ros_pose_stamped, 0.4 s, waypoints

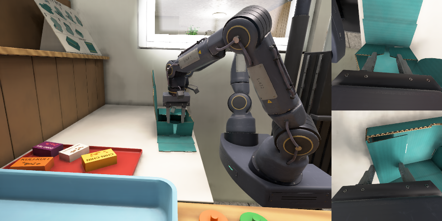R 398 -274 71, 33 17 -93, -2 98 18, 62. L 396 -64 81, -3 -16 -99, 100 1 -3, 51. Base. Camera 462 725 323, -3 -97 -25, -100 2 3
right_pose: {position: {x: 0.3985, y: -0.2740, z: 0.0713}, orientation: {x: 0.006, y: 0.982, z: 0.089, w: 0.169}}
right_gripper: {position: 0.0616}
left_pose: {position: {x: 0.3959, y: -0.0642, z: 0.0805}, orientation: {x: 0.701, y: 0.709, z: -0.065, w: 0.045}}
left_gripper: {position: 0.0512}
base: {forward: 0.0000, left: 0.0000, turn_left: 0.000}

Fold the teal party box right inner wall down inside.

right_pose: {position: {x: 0.4124, y: -0.2753, z: 0.0400}, orientation: {x: -0.003, y: 0.966, z: 0.015, w: 0.260}}
right_gripper: {position: 0.0482}
left_pose: {position: {x: 0.3942, y: -0.0628, z: 0.0673}, orientation: {x: 0.700, y: 0.710, z: -0.064, w: 0.037}}
left_gripper: {position: 0.0532}
